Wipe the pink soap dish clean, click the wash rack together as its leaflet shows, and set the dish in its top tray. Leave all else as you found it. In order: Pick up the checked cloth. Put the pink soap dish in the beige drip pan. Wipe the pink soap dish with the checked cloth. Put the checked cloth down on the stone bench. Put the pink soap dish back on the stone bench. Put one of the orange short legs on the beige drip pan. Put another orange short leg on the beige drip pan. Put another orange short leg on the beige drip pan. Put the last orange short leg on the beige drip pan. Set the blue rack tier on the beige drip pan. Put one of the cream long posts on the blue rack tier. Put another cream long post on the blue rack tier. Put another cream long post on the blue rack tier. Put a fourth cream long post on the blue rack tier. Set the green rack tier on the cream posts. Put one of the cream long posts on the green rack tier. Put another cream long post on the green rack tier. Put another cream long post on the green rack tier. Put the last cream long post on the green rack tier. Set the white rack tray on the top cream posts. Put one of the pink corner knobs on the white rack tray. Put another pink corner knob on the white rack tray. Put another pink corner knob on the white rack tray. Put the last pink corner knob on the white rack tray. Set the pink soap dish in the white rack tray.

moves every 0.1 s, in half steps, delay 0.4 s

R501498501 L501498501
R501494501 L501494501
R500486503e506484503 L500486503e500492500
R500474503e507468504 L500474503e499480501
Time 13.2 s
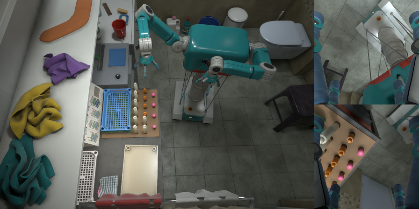C565 R488771440500600501599500487126t500427623i572500623m500572623r428500623e485729511 L587783416500600501401500512126t500573623i573500623m500427623r427500623e658740412

R500464503e507458504 L500464503e500470503
R501456501e508452503 L500456503e498464504
R501448501e510450502 L500448503e498460504
R500446503e510450502 L500446500e498458507
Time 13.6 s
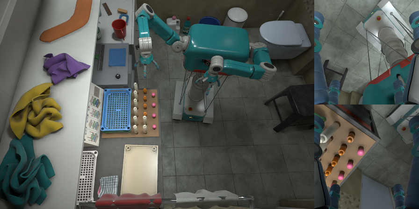C565 R488769440500600501599500487126t500427623i572500623m500572623r428500623e486728511 L587781416500600501401500511126t500573623i573500623m500427623r427500623e658739412

R500452503e507454502 L500452500e500460506
R500460500e504458502 L501460501e500464503
R500460500e504458502 L501460501e500466503
R500460500e503458503 L500462500e500464503
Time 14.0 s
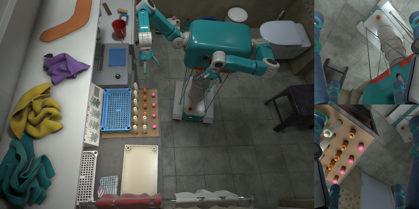C565 R488759440500600501599500488126t500427623i572500623m500572623r428500623e487717512 L587771416500600501401499512126t500573623i573500623m500427623r427500623e658732413

R501458501e503456503 L499458501e500462503
R500460503e503456503 L499460501e500462503
R500458500e504456502 L501458501e501462501
R500458500e504456502 L501456501e501462501
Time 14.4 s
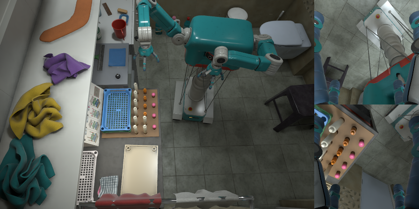C565 R488751440500600501599500487126t500427623i572500623m500572623r428500623e489708512 L587763416500600501401500512126t500573623i573500623m500427623r427500623e658723414

R501458501e503456503 L500458500e501462501
R500456503e504456502 L499458501e499462501
R499458501e504456502 L500458503e499462501
R500458500e503456500 L501456501e501460501
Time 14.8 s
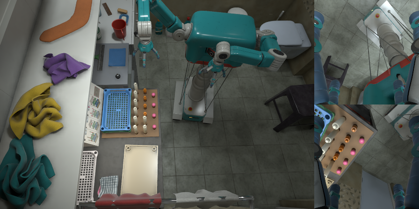C565 R488741440500600501599500487126t500427623i572500623m500572623r428500623e490698512 L587753416500600501401500512126t500573623i573500623m500427623r427500623e658715415

R501458501e503456500 L501458501e500462500
R501458501e504454502 L500460500e500462500
R501458501e506454500 L499460501e500462500
R500462500e504456502 L499462501e500464500
